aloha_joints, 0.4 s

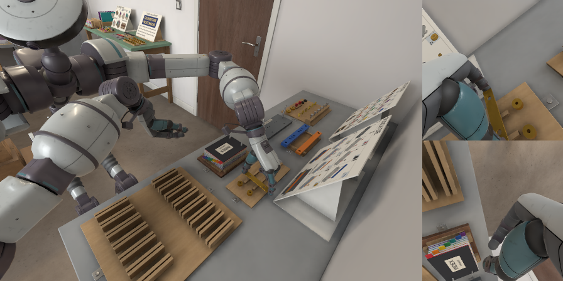R joints 117 20 -74 135 -111 72 81, 497 216 143, 59 74 -33, -56 7 -83, 4, tips 21 41 153, 24 76 154, 9 54 93. L joints 126 63 -90 107 67 -60 40, 800 297 41, -1 1 -100, -98 18 1, 71, tips 21 5 154, 22 -116 155, 9 -56 79. Torso joints 275. Base. Camera 948 -196 584, -47 63 -62, 77 64 6
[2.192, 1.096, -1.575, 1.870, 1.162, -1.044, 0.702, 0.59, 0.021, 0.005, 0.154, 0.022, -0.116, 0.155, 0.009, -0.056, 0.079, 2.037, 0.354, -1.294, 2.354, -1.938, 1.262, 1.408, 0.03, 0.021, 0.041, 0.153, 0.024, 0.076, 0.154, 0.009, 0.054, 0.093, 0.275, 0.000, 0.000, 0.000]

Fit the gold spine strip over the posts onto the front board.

[2.220, 1.143, -1.546, 1.911, 1.206, -1.093, 0.682, 0.46, 0.021, -0.002, 0.155, 0.021, -0.110, 0.156, 0.009, -0.056, 0.079, 2.037, 0.354, -1.294, 2.355, -1.939, 1.263, 1.409, 0.03, 0.021, 0.041, 0.153, 0.024, 0.076, 0.154, 0.009, 0.054, 0.093, 0.275, 0.000, 0.000, 0.000]
